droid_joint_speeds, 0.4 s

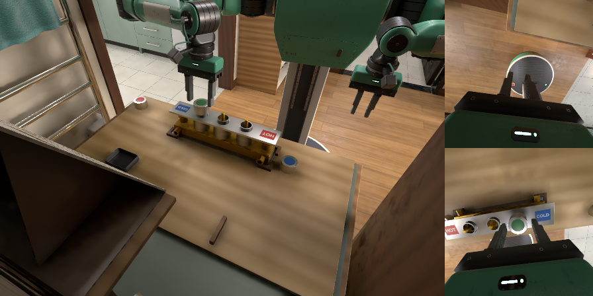R joints 89 65 -81 123 88 -94 68, 494 -302 145, 12 -1 -99, -17 -99 -1, 55. L joints 99 43 -96 136 -86 86 -97, 380 140 118, 0 0 -100, -16 -99 0, 26. Torso joints 549. Camera 1076 -76 560, -69 -19 -70, -27 96 1

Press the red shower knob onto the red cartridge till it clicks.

[0.00, 0.37, 0.09, -0.01, 0.13, -0.07, -0.38, 0.45, 0.00, 0.00, 0.00, 0.00, 0.00, 0.00, 0.00, 0.76, 0.000]
